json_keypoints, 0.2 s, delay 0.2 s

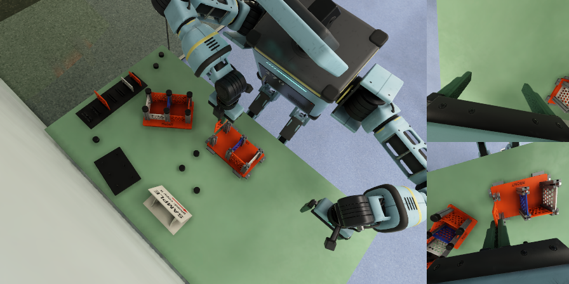R 385 -77 159, 0 -1 -100, 0 100 -1, 3. L 439 386 152, 0 0 -100, 0 -100 0, 110. Base. Camera 799 163 1028, -34 -21 -91, -67 74 8
{"right": {"points": [384.7, -76.3, 279.5, 385.0, -88.8, 159.6, 385.0, -65.8, 159.4]}, "left": {"points": [438.6, 386.0, 271.7, 438.8, 320.8, 151.8, 438.6, 450.8, 151.6]}, "base": [0.0, 0.0, 0.000]}

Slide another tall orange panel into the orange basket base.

{"right": {"points": [382.9, -71.3, 274.3, 383.1, -81.4, 154.3, 383.2, -61.4, 154.3]}, "left": {"points": [438.6, 385.2, 271.9, 438.8, 320.1, 151.9, 438.6, 450.1, 151.8]}, "base": [0.0, -0.1, 0.000]}
